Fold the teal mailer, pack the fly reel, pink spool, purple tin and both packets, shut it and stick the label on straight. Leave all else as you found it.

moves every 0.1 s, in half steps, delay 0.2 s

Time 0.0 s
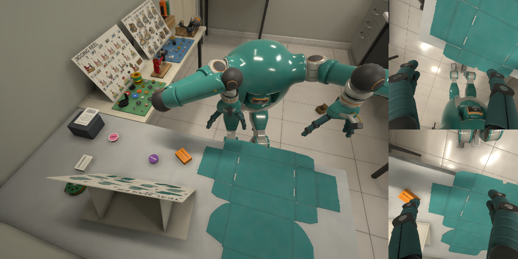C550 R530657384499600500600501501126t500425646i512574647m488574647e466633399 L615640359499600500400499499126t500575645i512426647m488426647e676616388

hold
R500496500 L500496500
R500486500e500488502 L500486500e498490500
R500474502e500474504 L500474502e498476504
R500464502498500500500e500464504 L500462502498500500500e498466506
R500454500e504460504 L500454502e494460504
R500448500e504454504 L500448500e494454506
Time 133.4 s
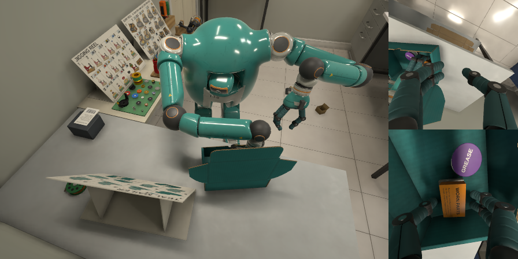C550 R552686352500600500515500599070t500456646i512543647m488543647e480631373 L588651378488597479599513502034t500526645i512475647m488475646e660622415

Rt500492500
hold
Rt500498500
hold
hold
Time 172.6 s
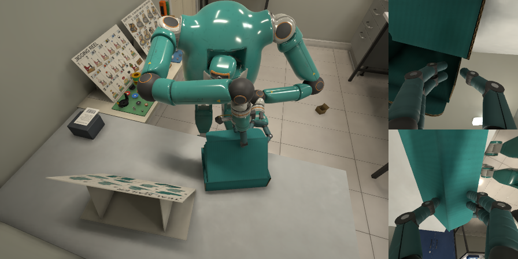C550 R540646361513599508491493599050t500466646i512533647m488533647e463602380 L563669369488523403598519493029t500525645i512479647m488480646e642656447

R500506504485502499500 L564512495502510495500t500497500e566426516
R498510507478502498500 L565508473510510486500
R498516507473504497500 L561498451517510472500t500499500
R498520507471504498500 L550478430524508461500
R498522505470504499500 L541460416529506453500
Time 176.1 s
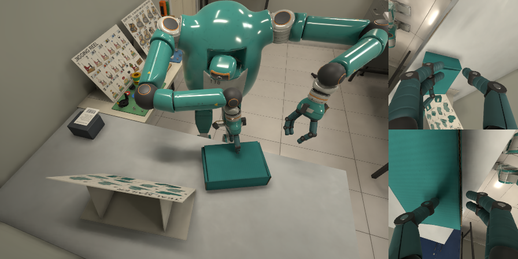C550 R540673371515598487495513599051t500464646i512532646m488533646e456614384 L591647362477593473541484410034t500526646i512475647m488475647e661587426

hold
Rt500503499
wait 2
R496470501t500505500i500496500m500496500 L480498493506488498500t500495500i500505500m500506500
R485438506498502501500 L456496486513474495500
R445432512486506503500t500504500i500496500m500496500 L433496480519460493500t500495500i500505500m500506500
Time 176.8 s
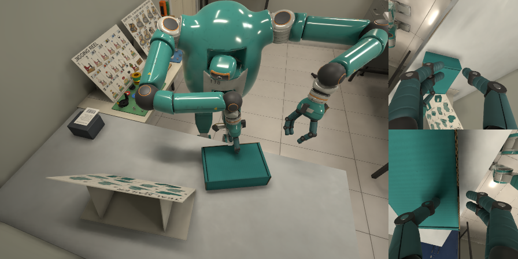C550 R540674372515599492494509599049t500466645i512532646m488533646e457616384 L591647361477593473541484410034t500526646i512475647m488475647e661586426

R403454521475510507500t500504500i500496500m500496500 L421496478523448493500t500495500i500505500m500506500e421502404
R390472514469512508500t500504500i500496500m500496500 L412494477523444493500t500495500i500505500m500506500
R394488497469514508500i500496500m500496500 L414494477523444493500t500495500i500505500m500506500
R403500470467514510500i500499500m500499500 L415496474525444493500t500495500i500505500m500506500
R407510447467514510500t500508498i500494499m500494499 L420496475523448493500t500495500i500505500m500506500
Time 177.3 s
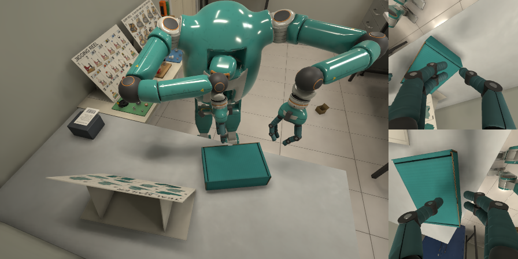C550 R522661375510596475500525597037t500473645i512527646m488528646e442607386 L574645357490598483571495430019t500519646i512482647m488483647e644588405

R402526428467514510500t500501500i500499500m500499500 L437496481517460494500t500495500i500505500m500506500
R385542421467514508500t500506499i500495499m500495499 L460498490511474496500t500495500i500505500m500506500
R351558434467514508500t500497502i500501501m500501501 L482498496506486498500t500495500i500505500m500506500
R316570460469512508500t500497501 L496500500t500495500i500505500
R284572506475510507500 Lt500495500i500505500m500503499
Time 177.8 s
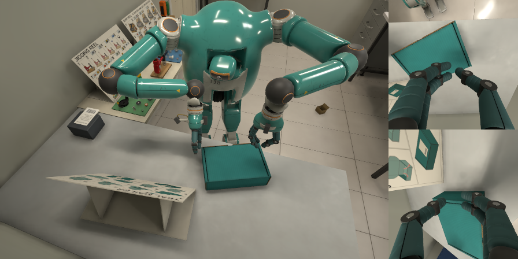C550 R495666359498585447509553584028t500478644i512523646m488523646e422606398 L556644352500600500593500463005t500511646i512489647m488492647e621588390

R264568548481510505500 Lt500497499i500503499m500503499
R274546587484508504500i500501500 L500500500t500491495i500508496m500508496
R304518614489506504500 Lt500485492i500512494m500513494
R326500628493504503500 Lt500481489i500514493m500515492
R349482634493506503500 Lt500489495i500508497m500509496
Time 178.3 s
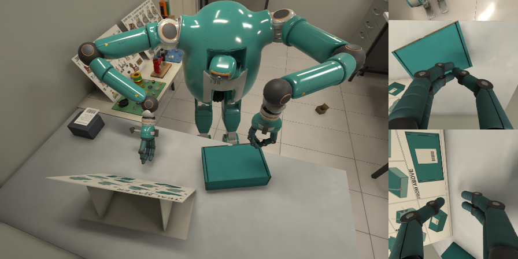C550 R438682364487571431513570570032t500475645i512523647m488524647e395596436 L555644352501600500594500465000t500505645i512495646m488496647e620588390

R368462644493506503500 Lt500496498i500502499m500504498
R394446645491506504500e534392556 Lt500502501i500498501m500499500
R419434637490508502500e538406545 Lt500501500
R446428618487508500500e539422535
R465428599488508502500e537434525
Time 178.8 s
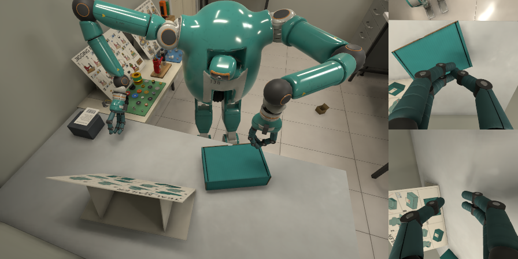C550 R399675402481566427515575564032t500475645i512524647m488524647e397565460 L555644352500600500594500465000t500504644i512496645m488497646e620589390

R476440573492508501500
R473456553500506500500
R462476542506504498500
R449496536513502495500 Li500501500
R439512531517500494500 Lm500502500
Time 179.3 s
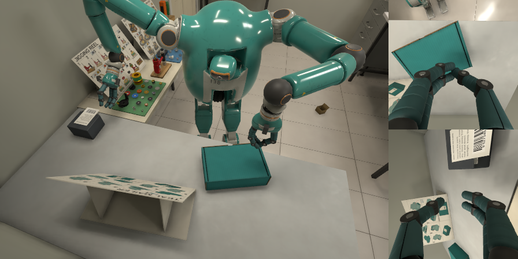C550 R389658426475561425519579558032t500475645i512524647m488524647e406548466 L555644352500600500594500465000t500505644i512495646m488496646e620588390

R430520530519500495500
R427526527518500496500
R434530525515500494500 Lm500501499
R448532520513500495500 Lm500501499
R472530511
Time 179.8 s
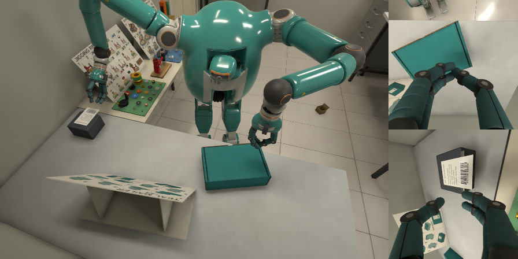C550 R372661435478572435523569569032t500475645i512524647m488524647e406548464 L555644352500600500594500465000t500505644i512496646m488497647e620588390

R493526503
R500514500 Lt500498500m500502499
hold
hold
hold
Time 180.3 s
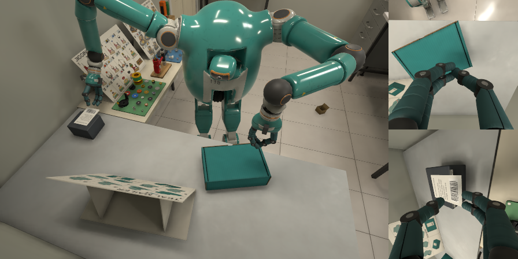C550 R365668438480577439524564573032t500475645i512524647m488524647e402554462 L555644352500600500594500465000t500505644i512496646m488497646e620588390

R500514500498500501500t500502500i500499500m500499500 Lt500499499
R501526502494498502500t500506499i500495499m500495499
R499534496487498505500t500503500i500497500m500496500
R496532489479498508500t500506499i500495499m500495499 Lm500501499
R496522484478498508500t500512496i500490497m500490497
R497510486481500505500t500502500i500498500m500498500
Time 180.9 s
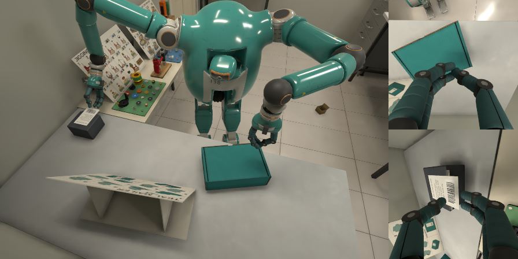C550 R365673438479573435522568570026t500478645i512521646m488521646e399560462 L555644352500600500594500465000t500505644i512496646m488497646e620588390

R498504490t500497501i500502501m500502501 Lm500502500
R499500496496500501500
R500500500
Lm500502499
R500500500498500501500t500503500i500496500m500496500
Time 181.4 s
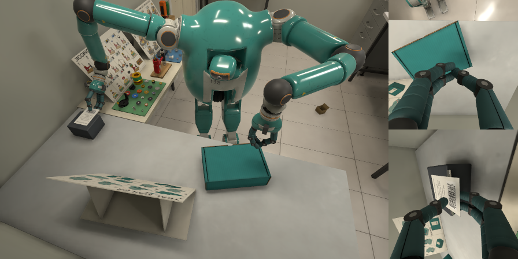C550 R364676435477563426519578560021t500481645i512519646m488519646e395568461 L555644352500600500594500465000t500505644i512496646m488497646e620588390

R499502498489500504500t500504500m500495500
R499502498481500507500i500495500m500495500
R500502500486500503500t500504500i500495500m500495500
R500500500494500502500t500504500i500495500m500495500
Rt500504500i500495500m500495500
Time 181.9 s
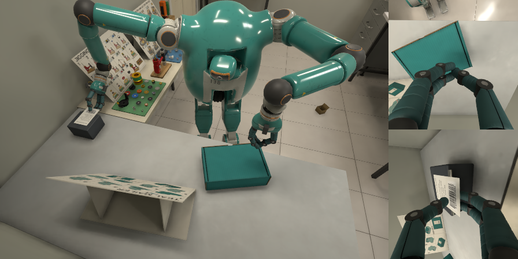C550 R364676434475557421517582554016t500483645i512516646m488516647e394572461 L555644352500600500594500465000t500505644i512496646m488497646e620588390

Rt500504500i500495500m500495500
Rt500504500i500495500m500495500
Rt500504500i500495500m500495500
Rt500504501i500495500m500495500
Rt500504501i500496500
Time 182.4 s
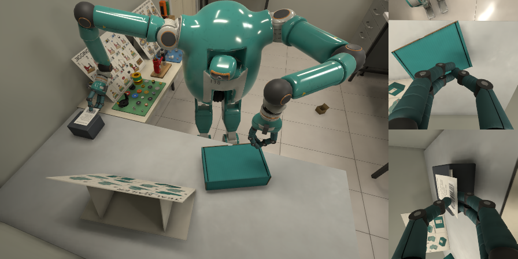C550 R364676434475554420516584552003t500489645i512509647m488509647e393573461 L555644352500600500594500465000t500505644i512496646m488497646e620588390

R500498500t500501499i500498499m500498499 L498500501
R501490502t500505496i500495497m500496497 L489500498
R501478504t500510494i500491495m500492496 L478500498
R503462507t500512494i500491495 L476500498
R504450511t500508496i500493497m500495498 L480500499
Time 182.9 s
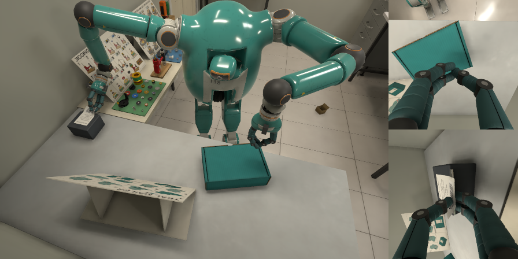C550 R364675434475554420516584552000t500491645i512506647m488504646e394572461 L554644352500600500594500465000t500505644i512496646m488497646e619588390

R511448513t500505498i500496499m500496498
R516448513 L497500499
R523446511m500495498
R534444504
R548452484496498500500
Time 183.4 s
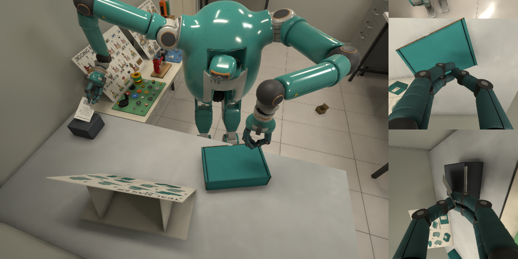C550 R366662437475555420516584552000t500494644i512504646m488503646e398561462 L550644351501600500594499465000t500505644i512496646m488497646e615589388

R560464460492496501500e526462512
R567478440488496502500
R568488432486494503500
R566494426486494503500
R561498424487494505500
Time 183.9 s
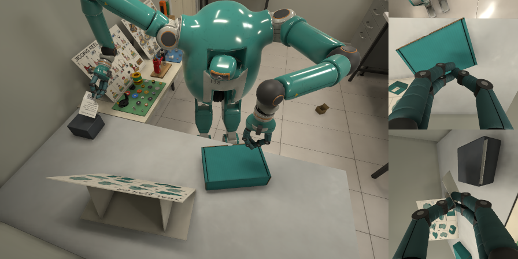C550 R380651430475550417515587548000t500494644i512504646m488503646e405549464 L550644351501600500594499465000t500505644i512496646m488497646e615589388

R560506420484492504500
R561512417484488502500
R569516416481482501500
R579516419480476499500
R590514421478472500500
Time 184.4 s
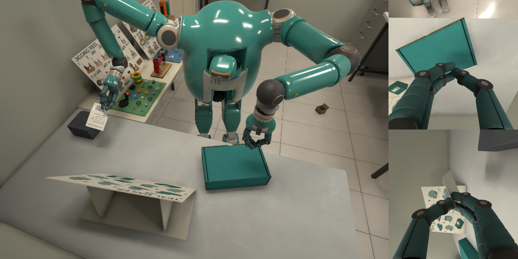C550 R397651409480538409509593537000t500494644i512504646m488503646e402555464 L550644351501600500594500465000t500505644i512496646m488497646e615589388

R601510421478470500500
R612502424480470499500
R617496426480470499500
R621490429478470500500t500507497i500495498m500494498
R620486432478472500500t500508496i500494497m500493497
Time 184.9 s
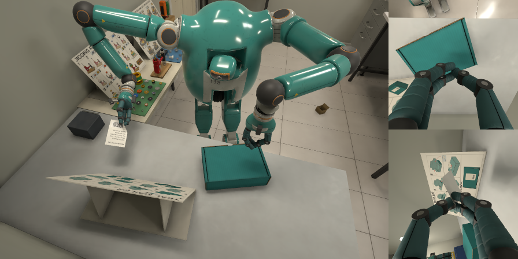C550 R423654387504519402502598519000t500494644i512504646m488503646e393574457 L550644351501600500594499465000t500505644i512496646m488497646e615589388

R619488436483476500500t500507497i500495498m500494498e499574447
R617494441485482499500t500508496i500494497m500493497e508580437 Le503494501
R620504449491496499500t500507497i500495498m500494497e519602426
R622510456496510500500t500506497i500496498m500495497e536618414
R626510465500516500500t500507497i500495498m500494497
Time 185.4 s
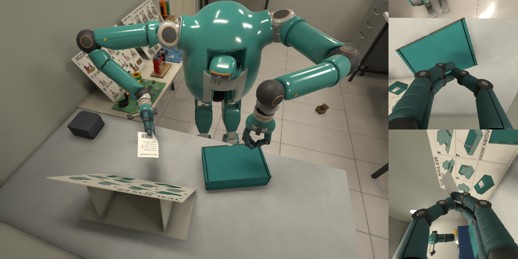C550 R456651369527502404500600502000t500494644i512503645m488503646e392595443 L550645352501600500594500465000t500505644i512496646m488497646e616589388

R630504470500518500500t500506498i500496499m500495498
R628500476503520501500
R627498480503518501500i500496498e623612417
R628496488506512500500i500495497m500494497e628588426
R625498498511506500500t500506497e628568441
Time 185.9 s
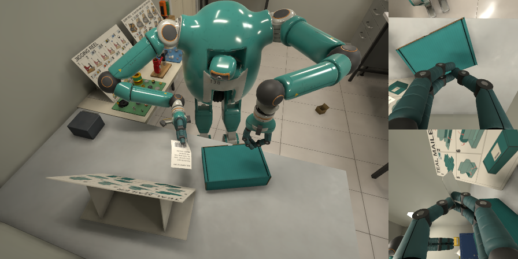C550 R490652359514500401500600500000t500494644i512504646m488503646e410629420 L550644351501600500594499465000t500505644i512496646m488497646e615588388

R625502502513502501500e626554455
R621504504513500501500e623542464
R593502503511500500500e596526477
R563502504508500499500
R530502501
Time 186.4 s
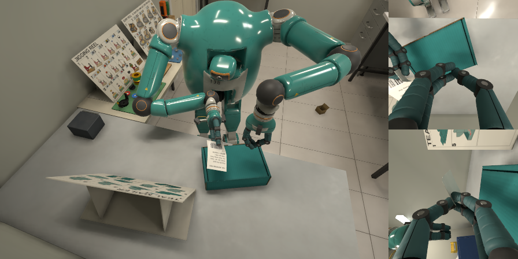C550 R523652358508509401499600509000t500494644i512504645m488503646e444647405 L550644351501600500594499465000t500505644i512496646m488497646e615588388

hold
R500500500500498500500
hold
R503502501
R506510504504498500500 L500506500
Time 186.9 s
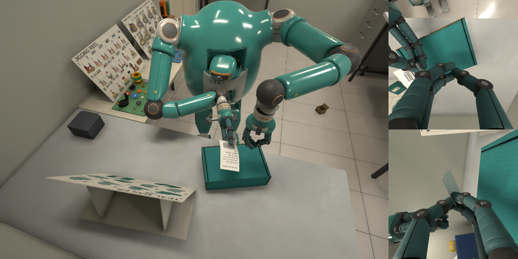C550 R532652359508512401499599512000t500494644i512504645m488503646e453649403 L550644351501600500594500465000t500505644i512496646m488497646e615588388

R509522507511498502500 L500516500
R511532513518498502500 L498530501
R512542515520498501500 L498542501
R508542514520498501500 L498550501
R502538512522498502500 L499552498
